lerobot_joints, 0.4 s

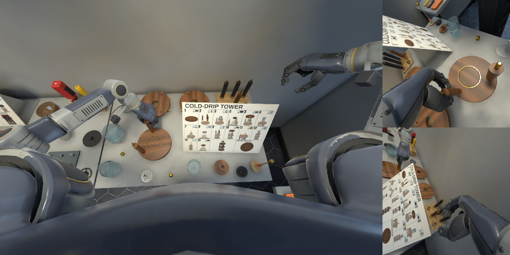R joints 83 59 -48 103 86 -100 -31, 401 -368 393, 4 3 -100, 77 64 5, 33, tips 15 23 125, 24 71 125, 6 71 125, -10 40 66, -22 39 59. L joints 57 63 -102 87 84 -70 -73, 412 205 133, 6 25 -97, 23 94 26, 20, tips 15 -30 124, 23 -64 125, 6 -65 125, -10 -41 57, -22 -41 52. Torso joints 709. Base. Head -3 66. Camera 93 -3 767, 41 -2 -91, -5 -100 0
{"right_j1.pos": 82.8, "right_j2.pos": 59.3, "right_j3.pos": -48.1, "right_j4.pos": 102.8, "right_j5.pos": 86.4, "right_j6.pos": -99.8, "right_j7.pos": -31.2, "right_grip.pos": 34, "right_thumb_x.pos": 14.8, "right_thumb_y.pos": 22.7, "right_thumb_z.pos": 124.7, "right_index_x.pos": 24.2, "right_index_y.pos": 70.6, "right_index_z.pos": 125.3, "right_middle_x.pos": 5.9, "right_middle_y.pos": 70.5, "right_middle_z.pos": 125.0, "right_ring_x.pos": -10.1, "right_ring_y.pos": 40.3, "right_ring_z.pos": 66.0, "right_little_x.pos": -21.5, "right_little_y.pos": 39.1, "right_little_z.pos": 59.1, "left_j1.pos": 56.7, "left_j2.pos": 63.0, "left_j3.pos": -102.2, "left_j4.pos": 87.4, "left_j5.pos": 84.5, "left_j6.pos": -70.3, "left_j7.pos": -73.2, "left_grip.pos": 21, "left_thumb_x.pos": 15.5, "left_thumb_y.pos": -29.7, "left_thumb_z.pos": 124.2, "left_index_x.pos": 23.4, "left_index_y.pos": -64.4, "left_index_z.pos": 125.2, "left_middle_x.pos": 5.9, "left_middle_y.pos": -64.6, "left_middle_z.pos": 124.8, "left_ring_x.pos": -10.1, "left_ring_y.pos": -41.4, "left_ring_z.pos": 56.9, "left_little_x.pos": -21.6, "left_little_y.pos": -40.9, "left_little_z.pos": 51.7, "t1.pos": 709.5, "forward.pos": 0.0, "left.pos": 0.0, "turn_left.pos": 0.0, "pan.pos": -2.9, "tilt.pos": 65.9}

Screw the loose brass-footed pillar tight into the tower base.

{"right_j1.pos": 82.9, "right_j2.pos": 59.2, "right_j3.pos": -48.1, "right_j4.pos": 102.9, "right_j5.pos": 86.4, "right_j6.pos": -99.9, "right_j7.pos": -31.4, "right_grip.pos": 35, "right_thumb_x.pos": 14.5, "right_thumb_y.pos": 21.9, "right_thumb_z.pos": 124.7, "right_index_x.pos": 24.2, "right_index_y.pos": 70.7, "right_index_z.pos": 125.3, "right_middle_x.pos": 5.8, "right_middle_y.pos": 70.1, "right_middle_z.pos": 125.1, "right_ring_x.pos": -10.2, "right_ring_y.pos": 40.2, "right_ring_z.pos": 65.5, "right_little_x.pos": -21.2, "right_little_y.pos": 39.0, "right_little_z.pos": 58.8, "left_j1.pos": 44.9, "left_j2.pos": 68.4, "left_j3.pos": -104.9, "left_j4.pos": 81.6, "left_j5.pos": 89.9, "left_j6.pos": -82.9, "left_j7.pos": -118.8, "left_grip.pos": 5, "left_thumb_x.pos": 14.5, "left_thumb_y.pos": -40.7, "left_thumb_z.pos": 121.3, "left_index_x.pos": 22.8, "left_index_y.pos": -60.6, "left_index_z.pos": 124.3, "left_middle_x.pos": 6.0, "left_middle_y.pos": -60.4, "left_middle_z.pos": 123.4, "left_ring_x.pos": -10.5, "left_ring_y.pos": -41.7, "left_ring_z.pos": 56.6, "left_little_x.pos": -21.6, "left_little_y.pos": -41.9, "left_little_z.pos": 50.7, "t1.pos": 710.2, "forward.pos": 0.0, "left.pos": 0.1, "turn_left.pos": 0.0, "pan.pos": -2.9, "tilt.pos": 65.9}
